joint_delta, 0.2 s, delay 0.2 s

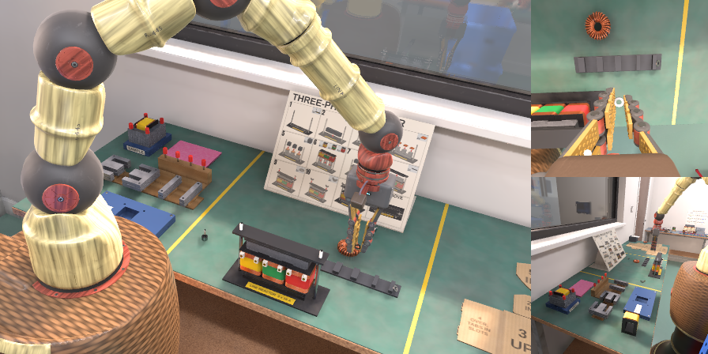R joints 48 13 41 82 0 42 -51, 418 -430 151, 1 -1 -100, 5 -100 1, 13. Torso joints 257. Base. Camera -445 -601 878, 75 35 -56, 46 -89 6

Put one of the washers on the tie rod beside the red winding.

R511380516614500498490487 B500500500
